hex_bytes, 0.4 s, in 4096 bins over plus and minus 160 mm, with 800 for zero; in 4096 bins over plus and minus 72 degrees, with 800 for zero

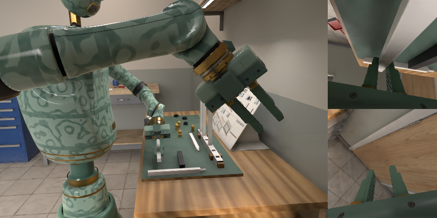R 174 115 379, 68 73 -7, 68 -66 -33, 28. L -34 399 879, 5 71 -70, 100 -4 4, 15. Base. Camera 455, -1 23 97, 100 3 0

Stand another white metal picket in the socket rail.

800800800800800800BEC799AF96D270F934AC6FFE800800800
